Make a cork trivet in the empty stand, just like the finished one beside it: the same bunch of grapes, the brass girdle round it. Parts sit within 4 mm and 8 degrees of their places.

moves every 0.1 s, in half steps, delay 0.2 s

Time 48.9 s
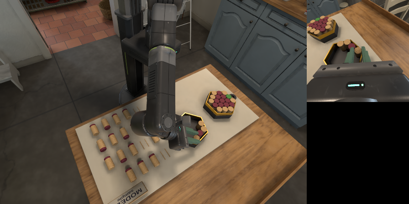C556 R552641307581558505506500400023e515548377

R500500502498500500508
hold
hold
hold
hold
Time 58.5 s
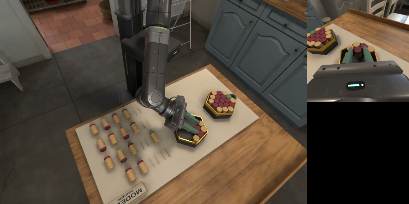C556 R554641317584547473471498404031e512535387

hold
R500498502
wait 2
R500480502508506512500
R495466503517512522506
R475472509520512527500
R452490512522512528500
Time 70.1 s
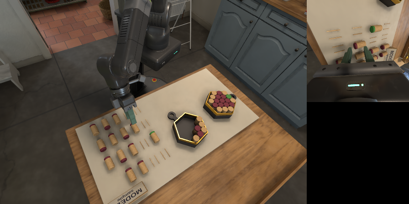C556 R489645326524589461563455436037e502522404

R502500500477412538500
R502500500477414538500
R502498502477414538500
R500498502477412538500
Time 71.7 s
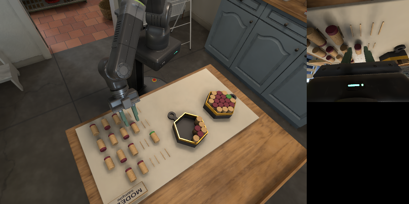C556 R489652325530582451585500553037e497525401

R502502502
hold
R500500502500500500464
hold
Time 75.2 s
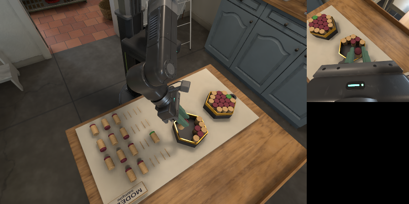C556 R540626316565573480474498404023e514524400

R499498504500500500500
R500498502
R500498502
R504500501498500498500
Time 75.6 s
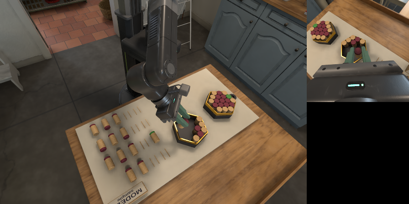C556 R540626316565573480471500404023e514524400

R524504495493500484500
R541510489490500471500
R540518489488500464500
R528524492488500464500
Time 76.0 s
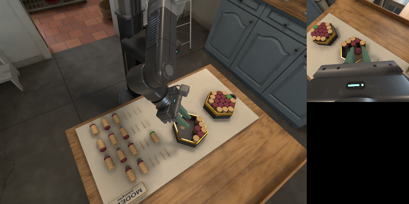C556 R544627315573565478471500404023e514526397

R515532499491500475500
R506540501494500488500
R503538503
R503534503
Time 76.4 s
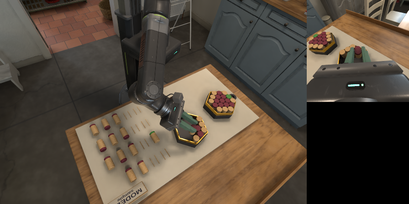C556 R548633313583549474471499404023e510534389

R503524503
R502516500500500500510
R502506500500500500508
hold
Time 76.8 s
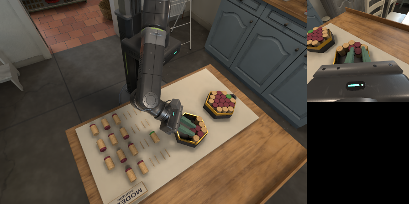C556 R549640313584548474471498404023e510537386

hold
hold
hold
hold
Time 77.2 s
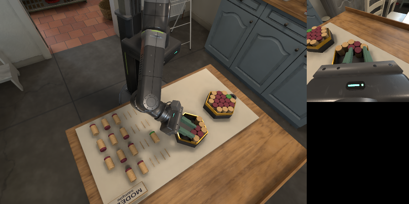C556 R549641313584548474471499404031e510537386

hold
R500482502494502515500
R492466498489502530506
R459468482485500538500
R419484461485500538500
R399494450488498536500
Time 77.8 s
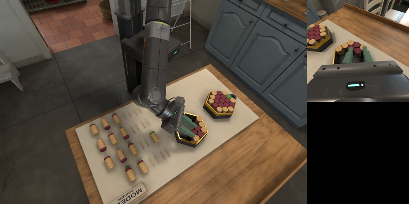C556 R548637312576559471471489405031e513531392

R399502450490498537500
R400508451489498539500
R400512451491496539500
R400516451493496539500
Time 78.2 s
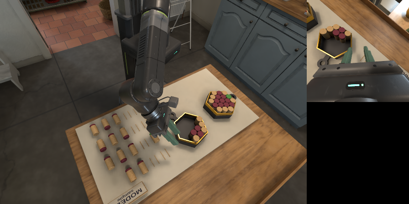C556 R523636300555576465479471406037e509532391

R402522451493496539500
R419524459494496537500
R441526472494490537500
R471516485485462538500
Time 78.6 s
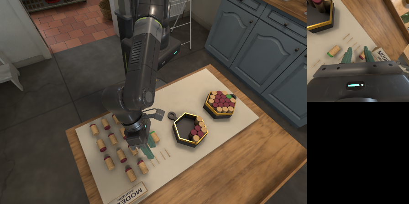C556 R505640290535586463491463407037e507537386

R491506496479434538500
R499500504477422538500
R501498504477418536500
R502498502479418536500
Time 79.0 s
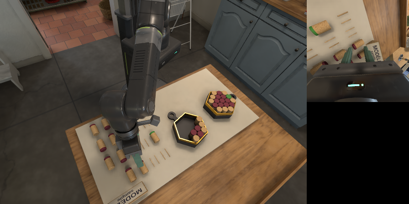C556 R499643287524589461534455417037e508539384

R500498502479418536500
R500498502478418534500
R500498502478418534500
R500498502477418536500
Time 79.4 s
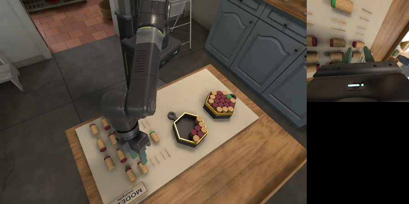C556 R499643287524589462585462463037e508539384

R502498502477418536500
R502498502477418536500
R500498502480424534500
R499498504487452522500
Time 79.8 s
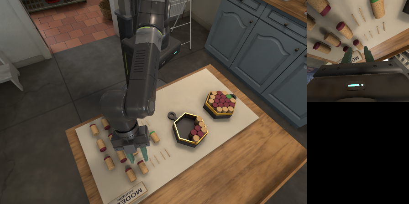C556 R499643287524589461595485526037e508539384

hold
hold
hold
R502524502488500491500
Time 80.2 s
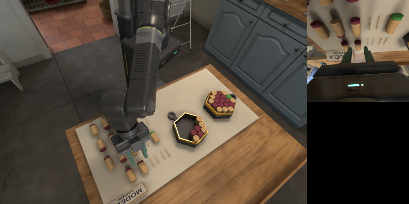C556 R499643287524589461585500553037e508539384

R502548502477500484500
R497546503482502488500
R500526502
R502510502498500500500
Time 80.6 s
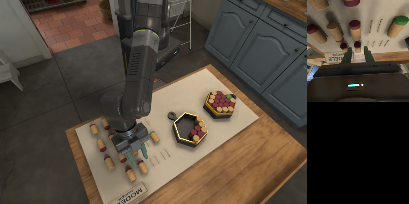C556 R499650287530583453585500553037e505541383

R502502502
hold
R500498502500500500464
hold
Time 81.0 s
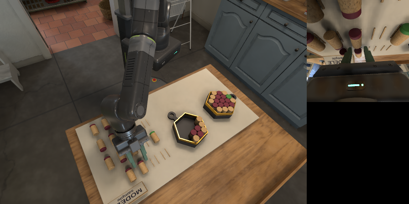C556 R499653287530582451585500553037e504542382

hold
hold
hold
hold
hold
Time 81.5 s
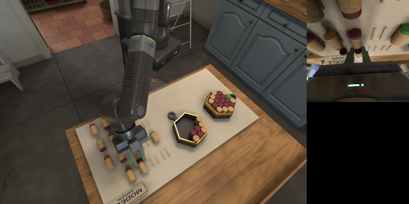C556 R499653287530582451585500553023e504542382

hold
R500474502507508487500
R505448507516516477500
R530442529520518474500
R559452555521518472500
R573458566521518472500
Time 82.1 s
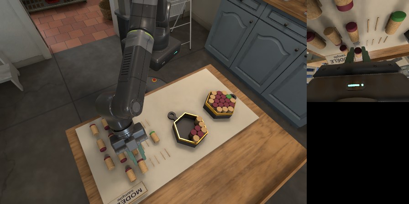C556 R504643291539582457589480542023e504538386

R571460567522516474500
R571462567524516475500
R573462566524516475500
R571464565524516475500
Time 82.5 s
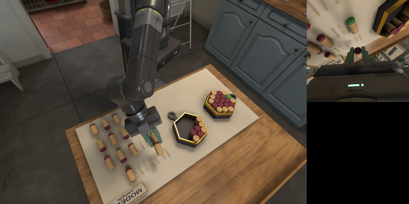C556 R517636304548580464588460527023e509528395

R571468565526516475500
R571470565528516478500
R569472565528516478500
R557480554529516480500
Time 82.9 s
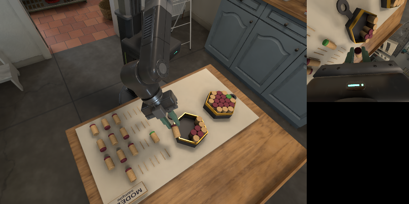C556 R533629318558577472581441506023e514521403

R544488541532520478500
R524494522546542478500
R506496508561566477500
R500498502568576479500
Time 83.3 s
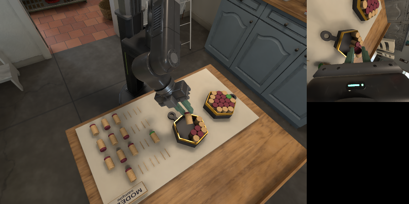C556 R543626326565573480568432472023e516519407

R499500504570578479500
R500498502570578479500
R500498502570580479500
R500498502568580479500
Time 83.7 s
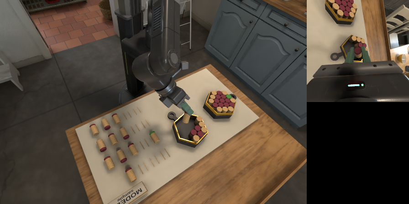C556 R543626327565573481523457413023e516519407

R502498502564574480500
R500498502540546487500
R500500502513516495500
hold
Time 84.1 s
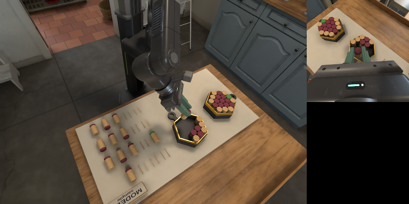C556 R543626326565573480471499404023e516519407

R500498502500500500500
hold
R504500501498500498500
R524506495495500485500
R541512491491500469500
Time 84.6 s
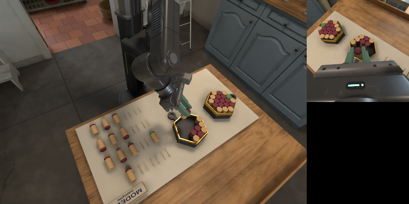C556 R543626326566573480471500404023e516519406

R541520491488500462500
R530524493490500465500
R517532498493500476500
R506540501496500489500
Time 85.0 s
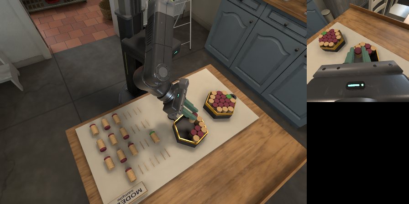C556 R551630324581553475471500404023e513526398

R503540503497500495500
R504534501
R502524500
R502514500500500500510
